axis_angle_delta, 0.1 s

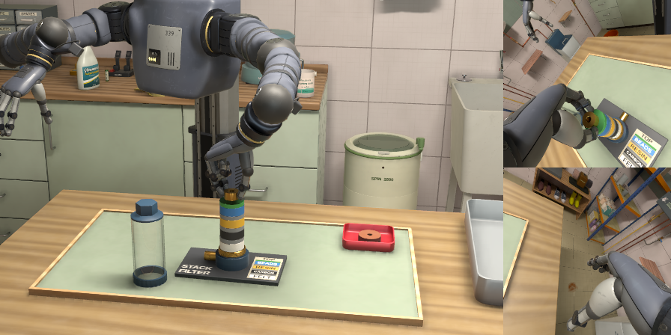R 593 7 241, 0 0 -100, 100 0 0, 96, tips 15 -12 123, 21 106 124, 4 106 125, -13 107 122, -28 104 102. L 529 539 179, 0 0 -100, 0 100 0, 26, tips 15 -26 124, 24 -67 125, 6 -67 126, -10 -43 56, -22 -41 51. Base. Camera 1605 1353 693, -77 -55 -33, -58 81 0

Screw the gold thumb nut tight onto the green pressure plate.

right position: 0.0 0.0 0.0
left position: 0.0 0.0 -0.1; rotation: 0.00 0.00 1.00 11.0; gripper: 3.5; thumb: 0.0 0.5 0.0; index: 0.0 -0.6 0.0; middle: 0.0 -0.6 0.0; ring: 0.0 0.1 0.1; little: 0.1 0.0 0.1
base: 0.0 0.0 0.0
